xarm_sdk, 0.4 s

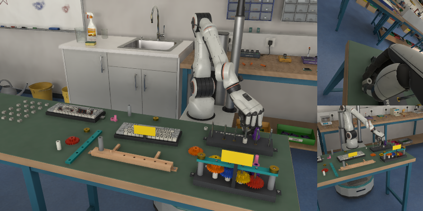R 369 277 877, 2 4 -100, 47 88 4, 8, tips 21 48 177, 34 78 178, 9 76 178, -14 57 94, -30 56 85. Base. Camera 1560 249 1513, -86 -30 -41, -32 95 0
arm.set_servo_cartesian([369.1, 277.3, 877.2, 177.5, 0.0, 151.9])
arm.set_gripper_position(50)
arm.move_thumb(21.4, 47.9, 177.0)
arm.move_index(33.6, 77.8, 178.0)
arm.move_middle(9.0, 76.4, 178.3)
arm.move_ring(-13.8, 57.1, 93.6)
arm.move_little(-30.3, 55.6, 84.5)
base.move(0.0, 0.0, 0.0)

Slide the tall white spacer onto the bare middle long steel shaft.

arm.set_servo_cartesian([372.7, 275.4, 898.2, 177.6, 0.0, 150.9])
arm.set_gripper_position(0)
arm.move_thumb(21.9, 58.3, 174.2)
arm.move_index(32.8, 73.7, 177.2)
arm.move_middle(9.0, 75.0, 176.3)
arm.move_ring(-13.7, 57.1, 86.5)
arm.move_little(-29.3, 57.0, 77.8)
base.move(-0.1, -0.2, 0.0)
